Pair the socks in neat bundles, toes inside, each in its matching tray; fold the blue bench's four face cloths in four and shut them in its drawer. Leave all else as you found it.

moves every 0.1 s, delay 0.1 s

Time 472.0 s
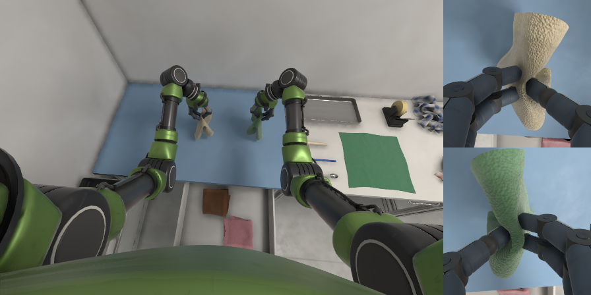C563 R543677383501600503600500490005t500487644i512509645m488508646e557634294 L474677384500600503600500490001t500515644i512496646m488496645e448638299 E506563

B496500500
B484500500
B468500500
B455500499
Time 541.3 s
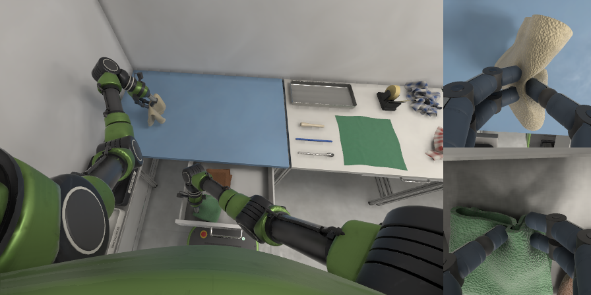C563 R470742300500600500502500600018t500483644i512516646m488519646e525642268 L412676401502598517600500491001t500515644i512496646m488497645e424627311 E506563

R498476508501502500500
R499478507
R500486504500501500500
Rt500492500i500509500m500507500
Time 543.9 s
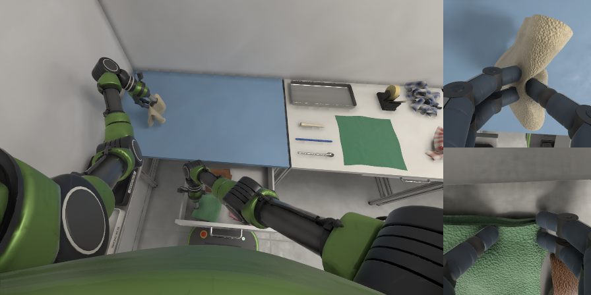C563 R469747306500600499503501600036t500473645i512526646m488526647e515633279 L412676401502598517600500491001t500515644i512496646m488497645e423627311 E506563

Rm500495500
Rt500499500i500496500m500494500
Rt500499500i500496500m500494500
Ri500496500m500494500
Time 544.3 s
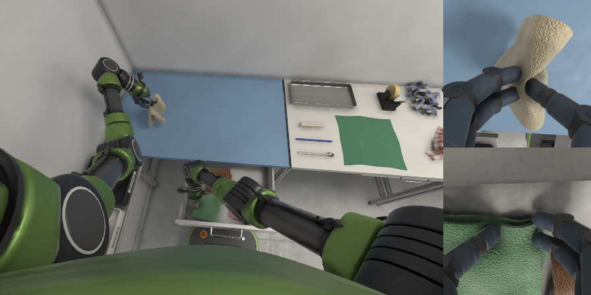C563 R469747306500600499503501600030t500475646i512522646m488521647e515633279 L412676401502598517600500491001t500515644i512496646m488497645e424627311 E506563

Ri500496500m500494499
R502502498i500496500m500494499
Ri500496500m500494499
Ri500496500m500495500
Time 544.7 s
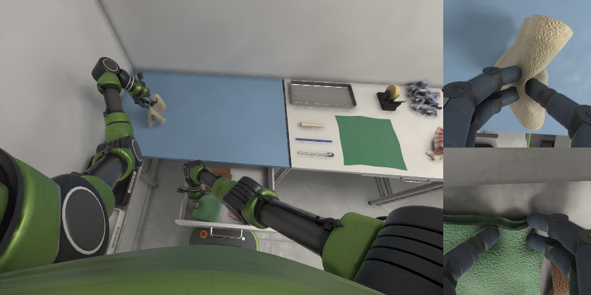C563 R469747306500600499503501600025t500474645i512518646m488515647e515633279 L412676401502598517600500491001t500515644i512496646m488497645e424627311 E506563

Ri500496500m500496500
Ri500496500m500495500
Ri500496501m500495500
Ri500496500m500494499
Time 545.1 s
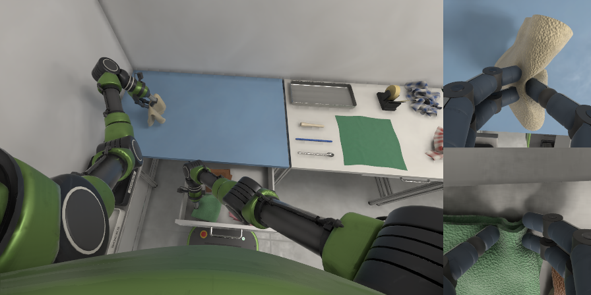C563 R469747306500600499503501600021t500474645i512513646m488511647e515633279 L412676401502598517600500491001t500515644i512496646m488497645e424627311 E506563

Ri500495500m500494499
Ri500494499m500494499
Ri500495500m500494500
Ri500495500m500494500
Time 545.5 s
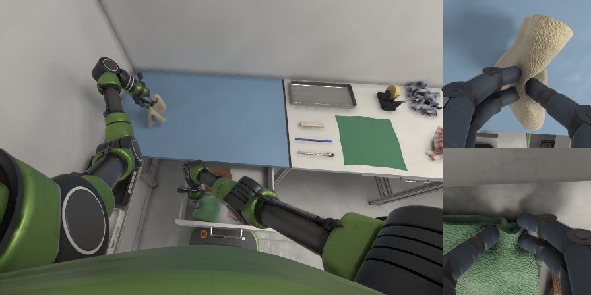C563 R469747306500600499503501600017t500474645i512508647m488507647e515633279 L412676401502598517600500491001t500515644i512496646m488497645e424627311 E506563

Rt500499500i500495500m500494499
Ri500495500
Rt500506499i500496498m500493497
Rt500518495i500488493m500484492
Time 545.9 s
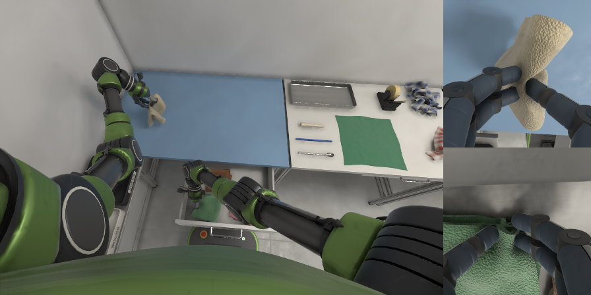C563 R468747306500600499503501600013t500473645i512503647m488504648e515633279 L412676401502598517600500491001t500515644i512496646m488497645e424627311 E506563

Rt500529488i500481488m500477486
Rt500530486i500481488m500476485
Rm500476485
hold
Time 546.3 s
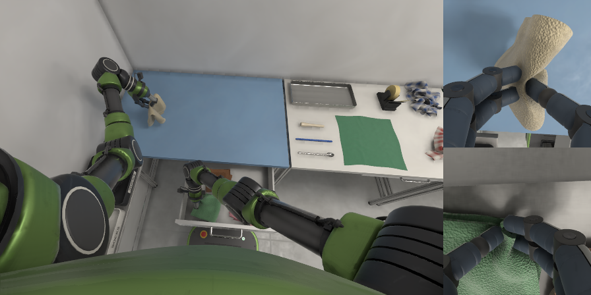C563 R469747306500600499503501600002t500479643i512496643m488501646e515633279 L412676401502598517600500491001t500515644i512496646m488497645e424627311 E506563

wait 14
R502496499
R502490498
R503485498
R504483497
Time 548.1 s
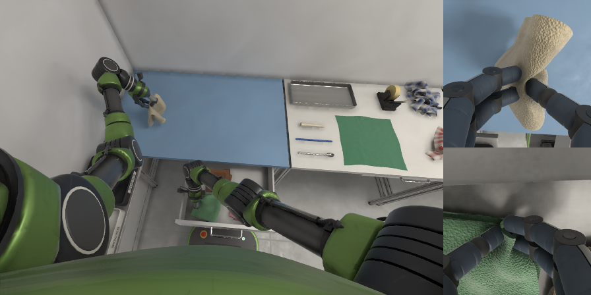C563 R469746306500600500503500600002t500480643i512496643m488501646e517635277 L412676401502598517600500491001t500515644i512496646m488497645e424627311 E506563

R505483497501501501500
R506483497501502500500
R508483497500503500500
R510483496500504500500
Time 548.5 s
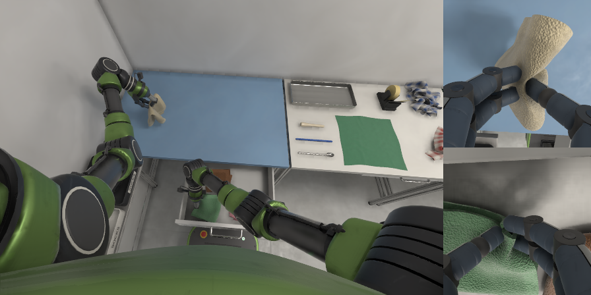C563 R470741305500600500504500600002t500480643i512496643m488501646e524641271 L412676401502598517600500491001t500515644i512496646m488497645e424627311 E506563

R512483496500504500500
R513485496500504500500
R511489497
hold
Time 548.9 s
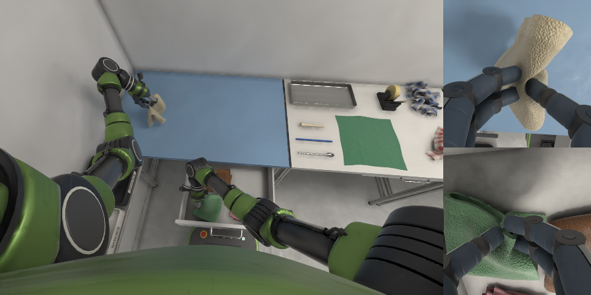C563 R473735304500600500508500600002t500480643i512496643m488501646e530644265 L412676401502598517600500491001t500515644i512496646m488497645e424627311 E506563

hold
R501499499
hold
hold
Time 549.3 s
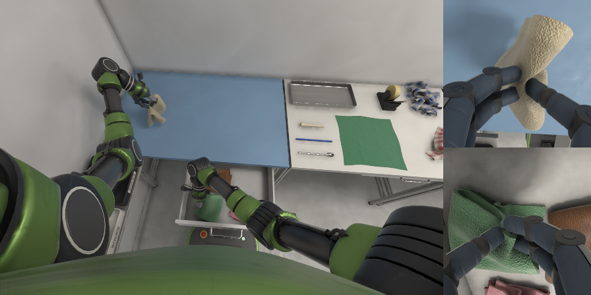C563 R475734304500600500509500600002t500480643i512496643m488501646e532645264 L412676401502598517600500491001t500515644i512496646m488497645e424627311 E506563

hold
hold
hold
hold
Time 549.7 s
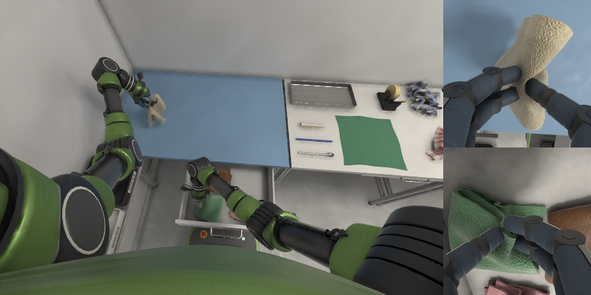C563 R475734304500600500509500600002t500480643i512496643m488501646e532645264 L412676401502598517600500491001t500515644i512496646m488497645e423627311 E506563

hold
R503500499500503500500
R505501499500505500500
R506503500500507500500
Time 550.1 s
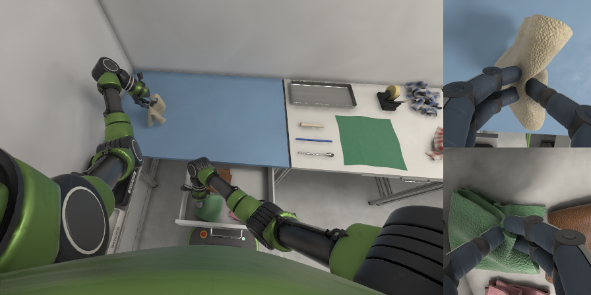C563 R475734304500600500511500599002t500480643i512496643m488501646e532645264 L412676401502598517600500491001t500515644i512496646m488497645e424627311 E506563

R505505501500508500500
R503508503500507500500
R500512504500506501500
R498514506500505501500
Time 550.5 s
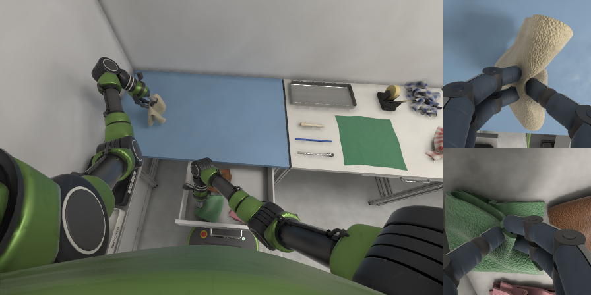C563 R476736304501600500519500598001t500480643i512496643m488501646e533645264 L412676401502598517600500491001t500515644i512496646m488497645e423627311 E506563

R497516506500505500500
R497515505
R498513504
R499510502
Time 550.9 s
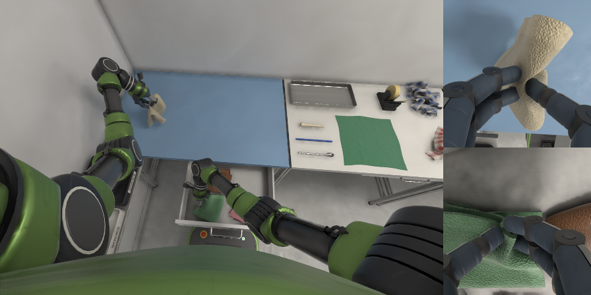C563 R475741307501600500523500597001t500480643i512496643m488501646e530644268 L412676401502598517600500491001t500515644i512496646m488497645e424627311 E506563

R499508501
R500505500
hold
hold
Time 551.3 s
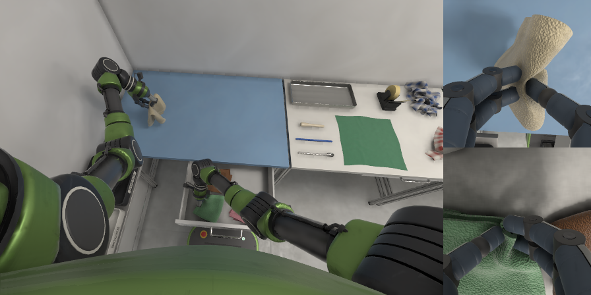C563 R475744307501600500523500597001t500480643i512496643m488501646e528642270 L412676401502598517600500491001t500515644i512496646m488497645e424627311 E506563

hold
Rt500526488i500485491
Rt500518493i500496496m500488492
Rt500501500i500518503m500512499
Rt500489502i500531504m500522500
Rt500486503i500529503m500529500
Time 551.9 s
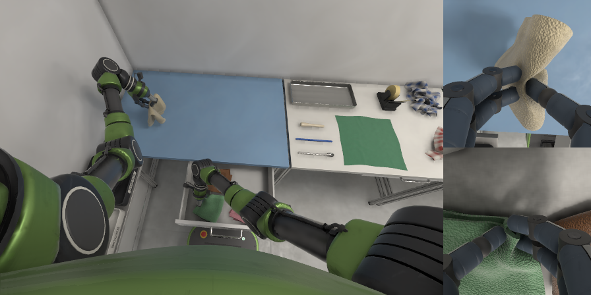C563 R475744307500600500523500597007t500481643i512504644m488507646e528642271 L412676401502598517600500491001t500515644i512496646m488497645e424627311 E506563

Rt500484503i500527501m500527500
Rt500489501i500512500m500514500
Ri500505500m500504500
Rt500496500m500498500
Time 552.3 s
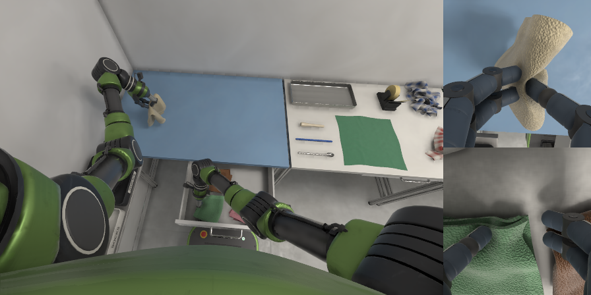C563 R475744307500600500524500597051t500465646i512532646m488533646e528642271 L412676401502598517600500491001t500515644i512496646m488497645e424627311 E506563

R501500498i500499500
Rt500500501
Rt500501500
Rt500502500
R500499498t500502500
Rt500503500
R500500498t500503500
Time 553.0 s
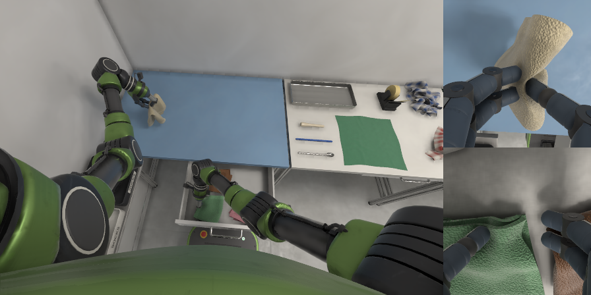C563 R475744307500600500524500597050t500465646i512531646m488531646e528642270 L412676401502598517600500491001t500515644i512496646m488497645e424627311 E506563

R501499498t500503500
R501498498
R501497498
R500495497
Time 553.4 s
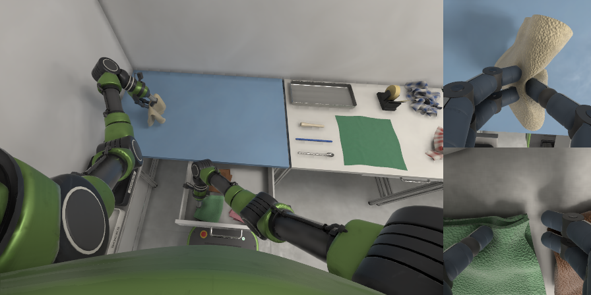C563 R475744307501600500524500597047t500468646i512531646m488531646e528642270 L412676401502598517600500491001t500515644i512496646m488497645e424627311 E506563

R500493497
R499490497501499500500
R498486497501497500500
R497482496500496500500
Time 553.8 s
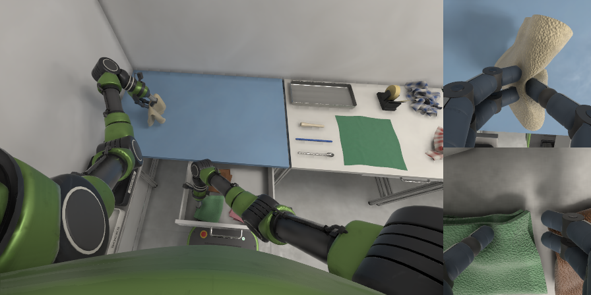C563 R474742306500600500523500597046t500468646i512531646m488531646e529643268 L412676401502598517600500491001t500515644i512496646m488497645e424627311 E506563

R495478495500496500500
R495474494500496500500
R494472494500496500500
R496478496
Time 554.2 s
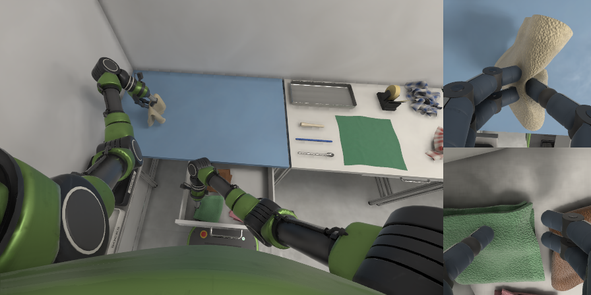C563 R473736305501600500519500598046t500468646i512531646m488531646e531644265 L412676401502598517600500491001t500515644i512496646m488497645e424627311 E506563

hold
hold
hold
hold
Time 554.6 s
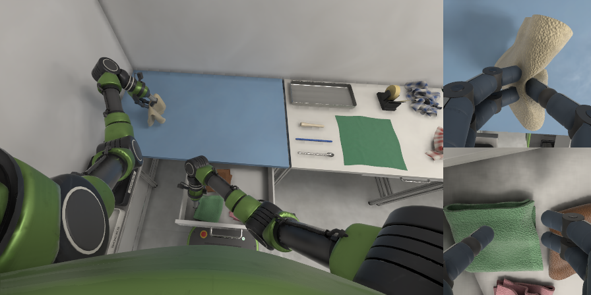C563 R471731304500600500517500599046t500468646i512531646m488531646e532645264 L412676401502598517600500491001t500515644i512496646m488497645e424627311 E506563

R510497497501501500500t500506499i500495500m500496500
R520495494502503500500
R536494490503506499500t500505500m500496500
R547493488504508499500t500502500i500499500m500499500
R555495486504509498500t500508498i500494499m500494499
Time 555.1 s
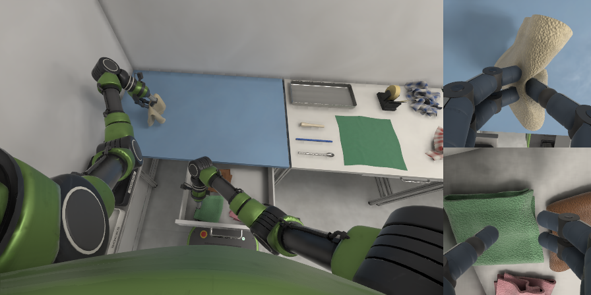C563 R477729303501600502519498598037t500473645i512527646m488528646e537647260 L412676400502598517600500491001t500515644i512496646m488497645e424627311 E506563

R558497486504509498500t500502500i500499500m500499500
R560501485505511498500t500507498i500494499m500495499
R561505484505512498500t500496501i500501501m500500501
R561511483506513498500
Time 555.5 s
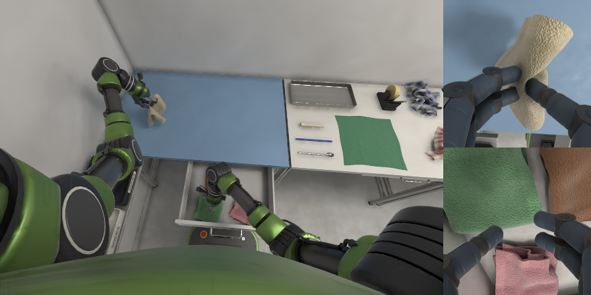C563 R494728299503600506530494595029t500478645i512524646m488525646e550650247 L412676401502598517600500491001t500515644i512496646m488497645e423627311 E506563

R558517484506513498500
R547526487506512498500i500501500
R533532492505509498500
R519534496
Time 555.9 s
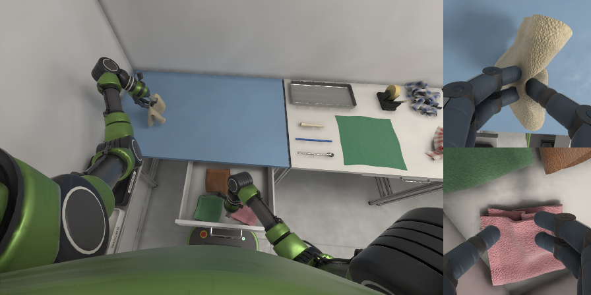C563 R513733294506599511543487589033t500474645i512525647m488525647e560650233 L412676401502598517600500491001t500515644i512496646m488497645e423627311 E506563

R509530499
R504520500501501500500
hold
hold
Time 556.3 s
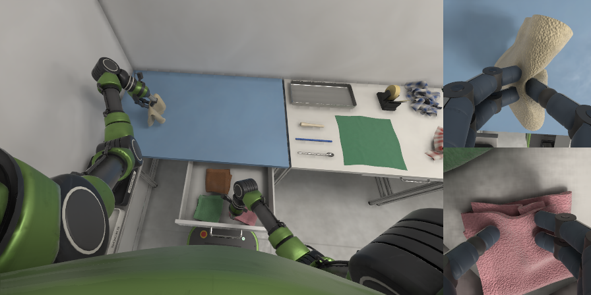C563 R518743294508599514547484587034t500474645i512525647m488525647e560650232 L412676401502598517600500491001t500515644i512496646m488497645e423627311 E506563

hold
hold
hold
Rm500501500
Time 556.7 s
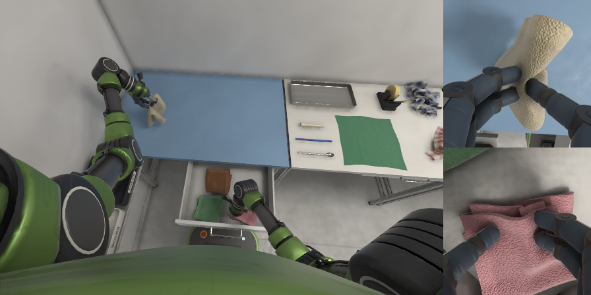C563 R518744294508599514547484587034t500474645i512525647m488525647e560650232 L412676401502598517600500491001t500515644i512496646m488497645e423627312 E506563

hold
Rt500504500i500495500m500495500
hold
Rt500504500i500495500
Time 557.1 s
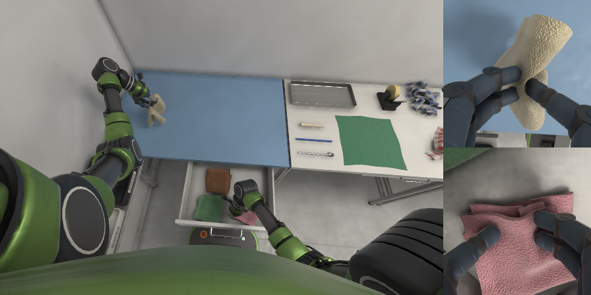C563 R518744294508599514547484587030t500476645i512523647m488523647e560650232 L412676401502598517600500491001t500515644i512496646m488497645e423627311 E506563

Rt500504500i500495500m500495500
Rt500504500i500495500m500495500
Rt500504500i500495500m500495500
Rt500504500i500495500m500494500
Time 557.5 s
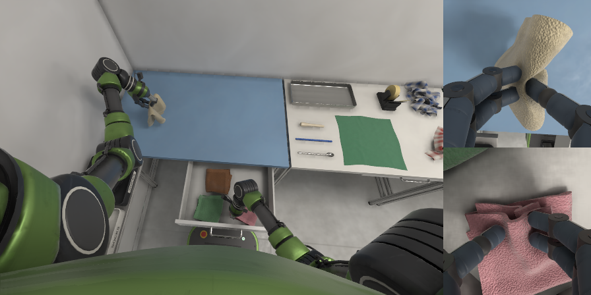C563 R518744294508599514547484587021t500480645i512518647m488518647e560650232 L412676401502598517600500491001t500515644i512496646m488497645e423627311 E506563

Rt500504500i500494500m500494500
Rt500505500i500494500m500494500
Rt500505500i500494499m500494499
Rt500505500i500493499m500494499
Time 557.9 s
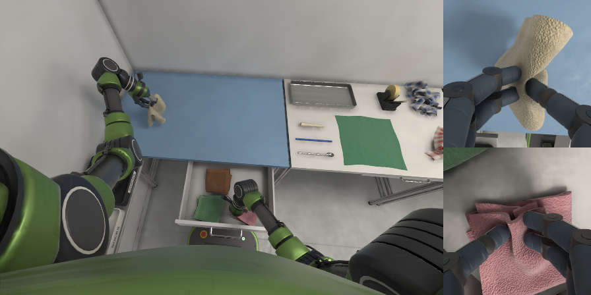C563 R518744294508599514547484587012t500485645i512514647m488513647e560650232 L412676401502598517600500491001t500515644i512496646m488497645e423627311 E506563

Rt500505500i500493499m500494499
Rt500505500m500494500
Rt500505500i500494500
Rt500506500i500494500m500494500
Rt500507499i500493499m500492499
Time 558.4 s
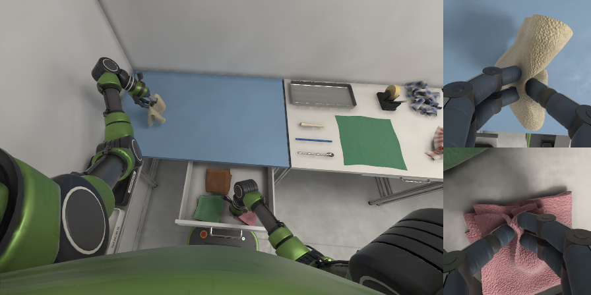C563 R518744294508599514547484587003t500489646i512509647m488509648e560650232 L412676401502598517600500491001t500515644i512496646m488497645e423627311 E506563

Rt500502499i500492499m500491499
Rt500515493i500487494m500487494
Rt500527484i500478488m500478487
Rt500536477i500472483m500472483
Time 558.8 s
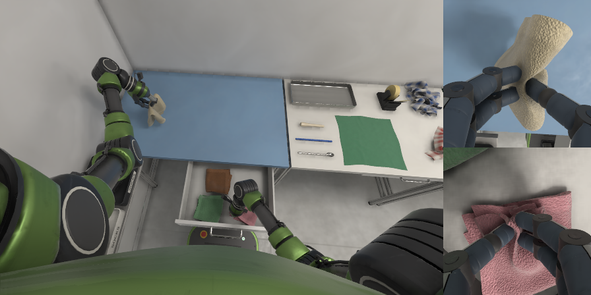C563 R518744294508599514547484587000t500490647i512506648m488506648e560650232 L412676401502598517600500491001t500515644i512496646m488497645e423627311 E506563

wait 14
R501496499498500501500
R502490499497500502500
R503486500496500502500
R503484500496500502500
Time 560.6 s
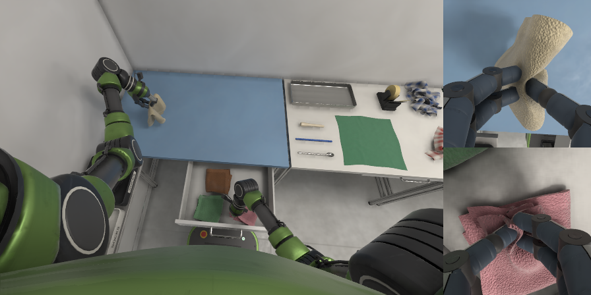C563 R518743294507599513547486587000t500492646i512505647m488505647e559650232 L412676401502598517600500491001t500515644i512496646m488497645e423627311 E506563

R503484500496500502500
R503484500496500502500
R503488499497500502500
hold
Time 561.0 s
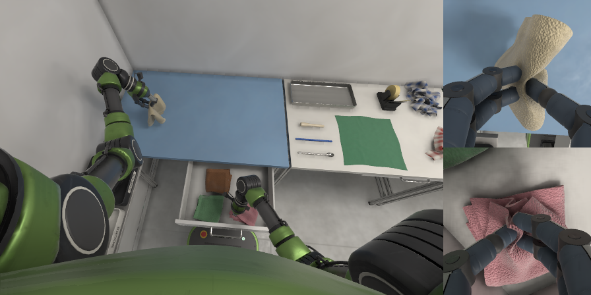C563 R519738294504600508547491588000t500492646i512505647m488505647e559650231 L412676401502598517600500491001t500515644i512496646m488497645e423627311 E506563

hold
hold
hold
R504495503498501501500
R507489507496501502500
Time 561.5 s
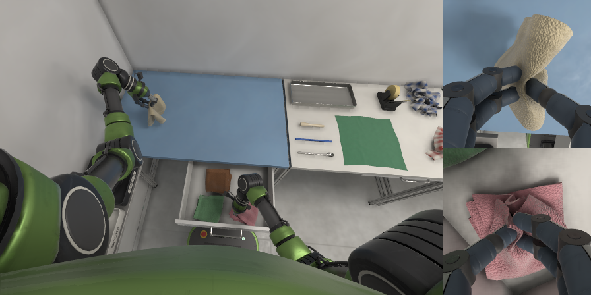C563 R519736294503600506547493588000t500492646i512504647m488505647e559650231 L412676401502598517600500491001t500515644i512496646m488497645e423627311 E506563

R510487510495500503500
R510488511495500503500
R510492511
R510495512
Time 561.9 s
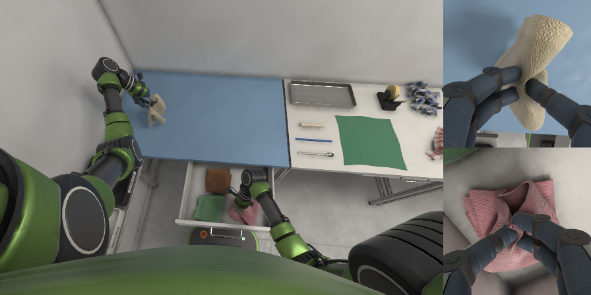C563 R522733296501600502548498588000t500492646i512504647m488505647e557650233 L412676401502598517600500491001t500515644i512496646m488497645e423627311 E506563

R510497511
R509498512
R509498513
R508499513
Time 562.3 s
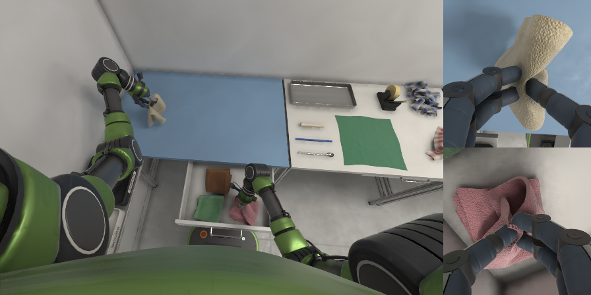C563 R525732300500600500548500588000t500492646i512504647m488505647e556650236 L412676401502598517600500491001t500515644i512496646m488497645e423627311 E506563

R506499509
hold
hold
hold
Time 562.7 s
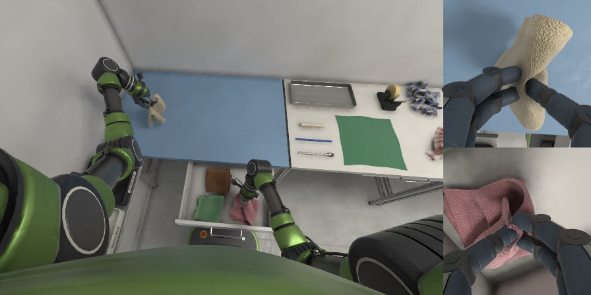C563 R527731304500600500548500588000t500492646i512504647m488505647e555651238 L412676401502598517600500491001t500515644i512496646m488497645e423627311 E506563

R502499503
R504499508
R505499512
R506498513
R506498513
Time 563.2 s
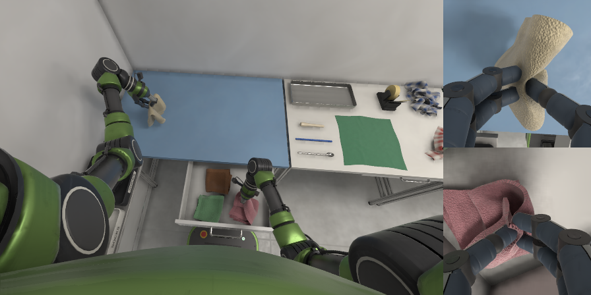C563 R528731306500600500548500588000t500492646i512504647m488505647e555651240 L412676401502598517600500491001t500515644i512496646m488497645e423627311 E506563

R506498512
R506498512
R506498512
hold
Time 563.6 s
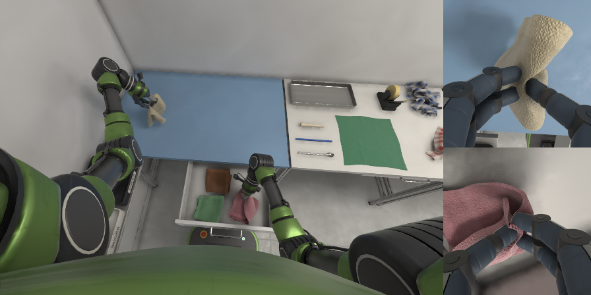C563 R529731310500600500548500588000t500492646i512504647m488505647e554651244 L412676401502598517600500491001t500515644i512496646m488497645e423627311 E506563

R503499504
hold
hold
hold
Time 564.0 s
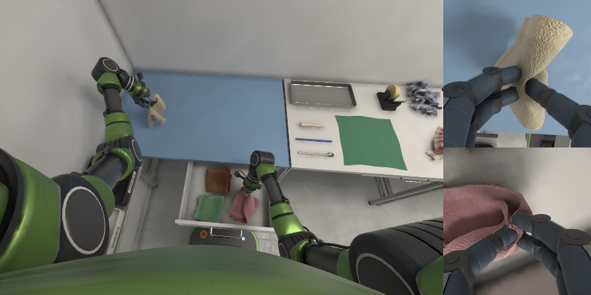C563 R531730312500600500548500588000t500492646i512504647m488505647e554651246 L412676401502598517600500491001t500515644i512496646m488497645e423627311 E506563

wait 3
R498500494498500501500
R495500488497500502500
R492501482495500502500
R489502479495500503500
R488503477494500503500
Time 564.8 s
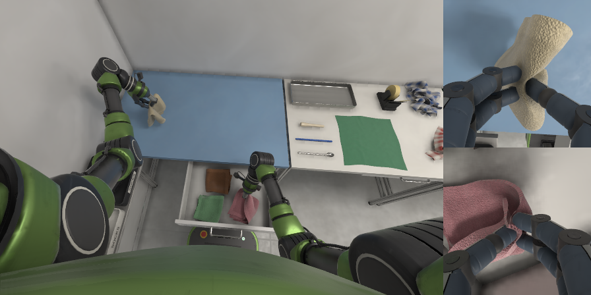C563 R529731310499600497548503588000t500492646i512504647m488505647e554651245 L412676401502598517600500491001t500515644i512496646m488497645e423627311 E506563

R486504475494500503500
R483505473493500504500
R481508470491500505500
R480511470490500506500
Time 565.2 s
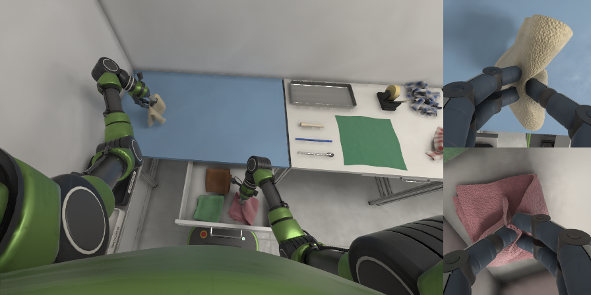C563 R524732302496599491547510587000t500492646i512504647m488505647e554651243 L412676401502598517600500491001t500515644i512496646m488497645e423627311 E506563

R481513471490500506500
R484514477493500505500
R489514482
R493514488
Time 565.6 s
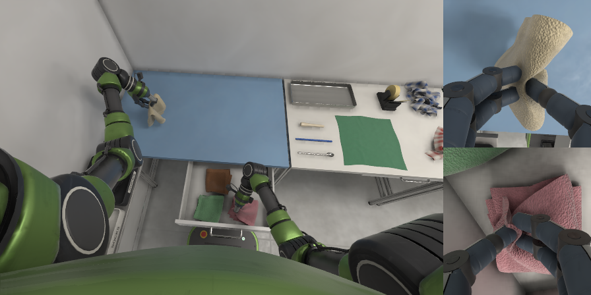C563 R518736293490597480546522586000t500492646i512504647m488505647e554651243 L412676401502598517600500491001t500515644i512496646m488497645e423627311 E506563

R496513492
R498512495502500499500
R499511498505500497500
R501510501508500496500
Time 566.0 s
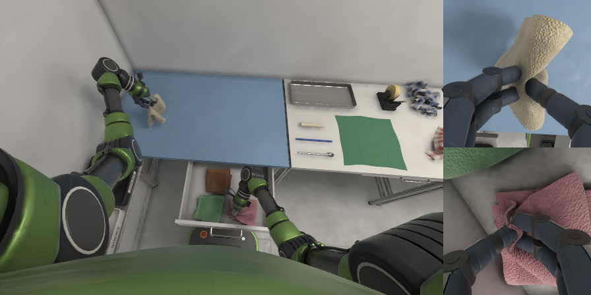C563 R516740290489597479546523586000t500492646i512504647m488505647e554651243 L412676401502598517600500491001t500515644i512496646m488497645e423627311 E506563

R502509503509500496500
R504508505510500496500
R505507506509501496500
R504505505507501496500
